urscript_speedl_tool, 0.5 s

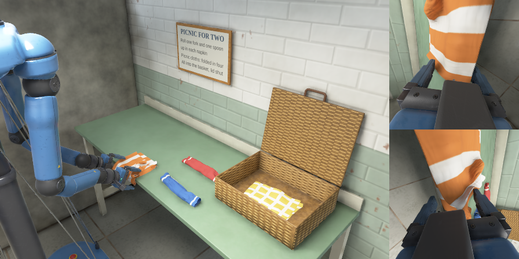R -343 965 1284, 59 55 59, 39 -84 39, 91. L -450 964 1406, 63 54 55, -41 84 -36, 90. Base. Camera 1772, -1 47 88, 100 3 0

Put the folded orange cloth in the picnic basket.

speedl(in_tool([0.000, 0.010, 0.006, 0.00, 0.00, 0.00]), a=5) # right
rq_move(23) # right
speedl(in_tool([-0.001, -0.008, 0.005, -0.01, 0.00, 0.00]), a=5) # left
rq_move(27) # left
set_base([0.000, 0.000, 0.000])
